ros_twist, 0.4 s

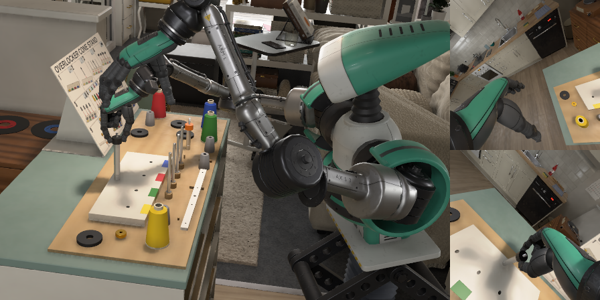R 635 -223 1014, 0 1 -100, 100 -2 0, 9, tips 11 29 125, 19 62 126, 7 45 69, -10 41 62, -22 40 56. L 585 120 1251, 0 0 -100, -100 0 0, 96, tips 15 12 123, 21 -106 124, 4 -106 125, -13 -107 122, -28 -104 102. Base. Camera 602 1126 1627, -17 -89 -43, -99 15 8

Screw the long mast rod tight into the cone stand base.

right_twist: {linear: {x: 0.000, y: 0.000, z: 0.000}, angular: {x: 0.00, y: 0.00, z: 0.00}}
right_gripper: {position: 0.015}
right_thumb: {thumb_x: -0.011, thumb_y: -0.058, thumb_z: 0.013}
right_index: {index_x: -0.010, index_y: 0.057, index_z: 0.016}
right_middle: {middle_x: 0.000, middle_y: 0.000, middle_z: 0.000}
right_ring: {ring_x: 0.000, ring_y: 0.000, ring_z: 0.000}
right_little: {little_x: 0.000, little_y: 0.000, little_z: 0.000}
left_twist: {linear: {x: 0.000, y: 0.000, z: 0.000}, angular: {x: 0.00, y: 0.00, z: 0.00}}
left_gripper: {position: 0.096}
left_thumb: {thumb_x: 0.000, thumb_y: 0.000, thumb_z: 0.000}
left_index: {index_x: 0.000, index_y: 0.000, index_z: 0.000}
left_middle: {middle_x: 0.000, middle_y: 0.000, middle_z: 0.000}
left_ring: {ring_x: 0.000, ring_y: 0.000, ring_z: 0.000}
left_little: {little_x: 0.000, little_y: 0.000, little_z: 0.000}
cmd_vel: {linear: {x: 0.000, y: 0.000}, angular: {z: 0.000}}
